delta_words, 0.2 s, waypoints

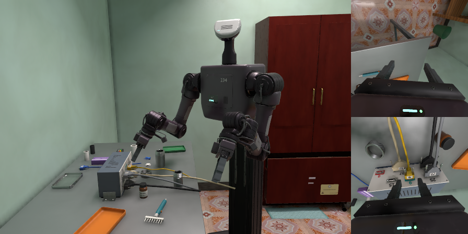R -209 424 1207, -49 87 -5, 0 -6 -100, 44. L 126 371 827, -37 83 -42, -4 -47 -88, 81. Base. Camera 566, -1 19 98, 100 3 0

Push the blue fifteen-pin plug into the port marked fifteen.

R left 6 up 28 away 17 tipnear 9 ccw 2 tipright 3 L right 0 B500500500
